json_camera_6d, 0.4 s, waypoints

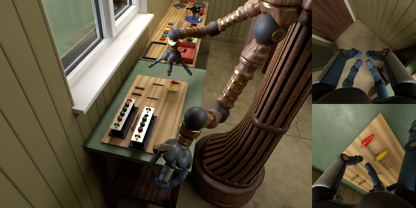R 97 -224 1528, -7 74 67, -22 65 -73, 16, tips 0 -18 179, 146 0 157, 0 18 179, -146 0 157. L 18 295 822, -43 87 24, -89 -45 4, 25, tips 0 22 179, 22 0 179, 0 -22 179, -22 0 179. Camera 981, 2 -74 -67
{"right": {"position": [0.097, -0.224, 1.528], "rotation": [0.974, 0.194, -0.117, -0.217, 0.647, -0.731], "gripper": 0.016, "thumb": [0.000, -0.018, 0.179], "index": [0.146, 0.000, 0.157], "middle": [0.000, 0.018, 0.179], "ring": [-0.146, 0.000, 0.157]}, "left": {"position": [0.018, 0.295, 0.822], "rotation": [-0.144, 0.199, -0.969, -0.892, -0.450, 0.041], "gripper": 0.025, "thumb": [0.000, 0.022, 0.179], "index": [0.022, 0.000, 0.179], "middle": [0.000, -0.022, 0.179], "ring": [-0.022, 0.000, 0.179]}}

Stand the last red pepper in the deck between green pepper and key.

{"right": {"position": [0.103, -0.212, 1.569], "rotation": [0.972, 0.178, -0.157, -0.235, 0.650, -0.723], "gripper": 0.016, "thumb": [0.000, -0.018, 0.179], "index": [0.146, 0.000, 0.157], "middle": [0.000, 0.017, 0.179], "ring": [-0.146, 0.000, 0.158]}, "left": {"position": [0.018, 0.295, 0.821], "rotation": [-0.144, 0.199, -0.969, -0.892, -0.450, 0.041], "gripper": 0.025, "thumb": [0.000, 0.023, 0.180], "index": [0.022, 0.000, 0.179], "middle": [0.000, -0.022, 0.179], "ring": [-0.022, 0.000, 0.179]}}
